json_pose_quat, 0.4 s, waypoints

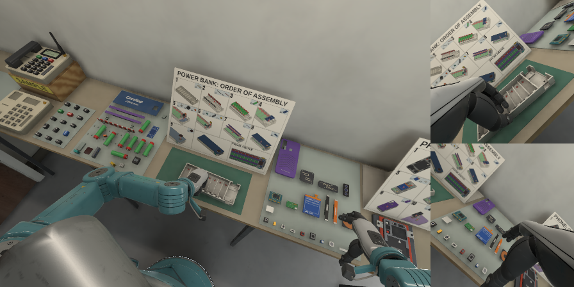R 400 -430 1007, 0 0 -100, 100 0 0, 96, tips 15 -12 123, 21 106 124, 4 106 125. L 433 4 898, 3 -5 -100, -100 7 -3, 13, tips 15 -33 124, 21 -61 125, 4 -60 125. Base. Camera 202 -95 1620, 50 13 -86, 33 -94 5
{"right": {"position": [0.400, -0.430, 1.007], "rotation": [0.001, 0.707, 0.707, 0.000], "gripper": 0.096, "thumb": [0.015, -0.012, 0.123], "index": [0.021, 0.106, 0.124], "middle": [0.004, 0.106, 0.125]}, "left": {"position": [0.433, 0.004, 0.898], "rotation": [0.007, 0.680, -0.733, 0.026], "gripper": 0.013, "thumb": [0.015, -0.033, 0.124], "index": [0.021, -0.061, 0.125], "middle": [0.004, -0.060, 0.125]}, "base": [0.000, 0.000, 0.000]}

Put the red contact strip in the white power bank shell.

{"right": {"position": [0.400, -0.430, 1.006], "rotation": [0.000, 0.707, 0.707, 0.000]}, "left": {"position": [0.442, 0.039, 0.928], "gripper": 0.007, "thumb": [0.015, -0.035, 0.124], "index": [0.021, -0.058, 0.125], "middle": [0.004, -0.058, 0.125]}, "base": [0.000, 0.001, 0.000]}
